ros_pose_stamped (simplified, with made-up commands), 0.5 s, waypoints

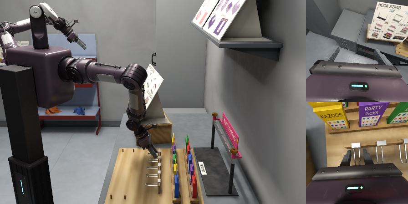R 290 -504 36, 25 -46 -85, -88 -48 0, 36. L 586 221 510, 48 -50 -72, -72 -69 0, 110. Base. Camera -929 -1208 827, 81 48 -33, 51 -86 0
right_pose: {position: {x: 0.2900, y: -0.5035, z: 0.0363}, orientation: {x: 0.827, y: -0.492, z: 0.233, w: 0.137}}
right_gripper: {position: 0.0362}
left_pose: {position: {x: 0.5864, y: 0.2211, z: 0.5103}, orientation: {x: 0.853, y: -0.363, z: 0.346, w: 0.146}}
left_gripper: {position: 0.1100}
base: {forward: 0.0000, left: 0.0000, turn_left: 0.000}

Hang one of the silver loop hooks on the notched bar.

right_pose: {position: {x: 0.2904, y: -0.5035, z: 0.0364}, orientation: {x: 0.826, y: -0.495, z: 0.232, w: 0.137}}
right_gripper: {position: 0.0103}
left_pose: {position: {x: 0.5868, y: 0.2210, z: 0.5101}, orientation: {x: 0.854, y: -0.362, z: 0.343, w: 0.148}}
base: {forward: -0.0002, left: -0.0004, turn_left: 0.000}
